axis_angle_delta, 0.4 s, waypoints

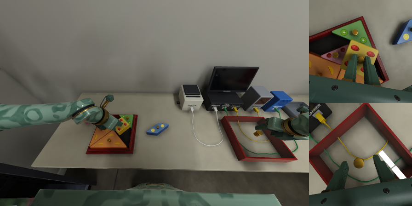R 366 -538 961, 35 -18 -92, -47 -88 -1, 54. L 395 190 964, 33 -23 -92, -56 -83 1, 15. Base. Head 1 49. Camera 126 1 1428, 66 1 -75, 2 -100 0

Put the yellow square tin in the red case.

right position: 0.0 0.0 0.0
left position: -0.1 0.0 -2.1; rotation: -0.05 -0.04 -1.00 0.5; gripper: 0.0
base: 0.0 0.0 0.0
head: -0.2 -0.1
